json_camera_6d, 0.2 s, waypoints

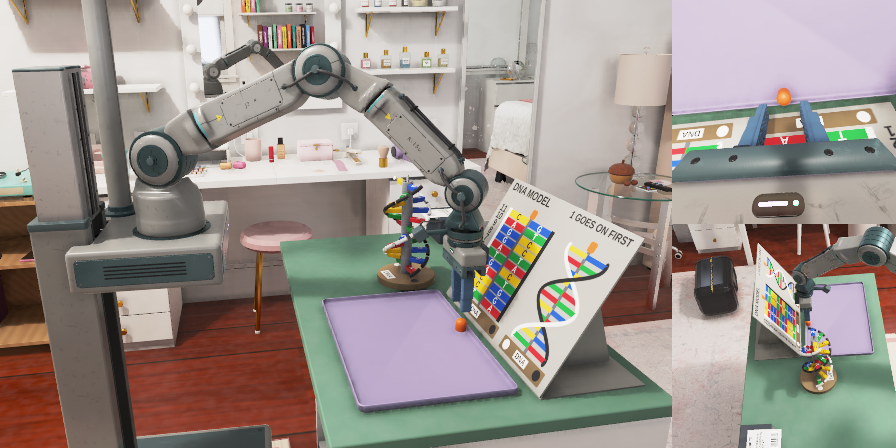R 247 150 1171, 2 95 31, -16 -30 94, 38. Base. Camera 1319, -2 -95 -30
{"arm": {"position": [0.247, 0.150, 1.171], "rotation": [-0.987, 0.070, -0.142, -0.157, -0.304, 0.940], "gripper": 0.038}, "base": [0.000, 0.000, 0.000]}

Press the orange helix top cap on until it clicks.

{"arm": {"position": [0.248, 0.151, 1.171], "rotation": [-0.986, 0.072, -0.152, -0.167, -0.301, 0.939], "gripper": 0.038}, "base": [0.000, 0.000, 0.000]}
